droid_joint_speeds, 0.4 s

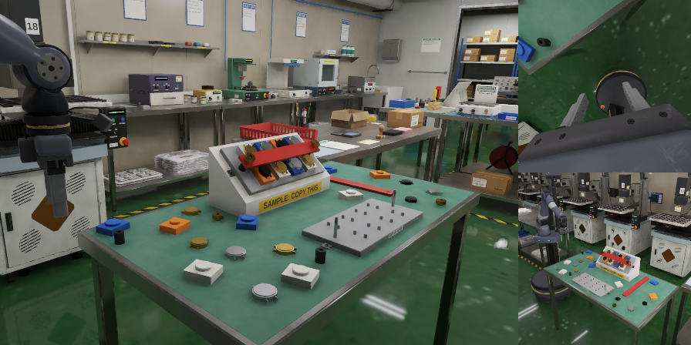R joints -48 35 88 0 57 12, 362 334 163, 0 -1 -100, 59 -81 1, 66. Torso joints 527. Base. Camera 725 -298 404, -3 96 -27, 100 4 3

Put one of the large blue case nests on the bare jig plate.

[-0.35, 0.54, -0.78, 0.00, 0.24, -0.17, 0.40, 0.000, 0.000, 0.000, 0.000]
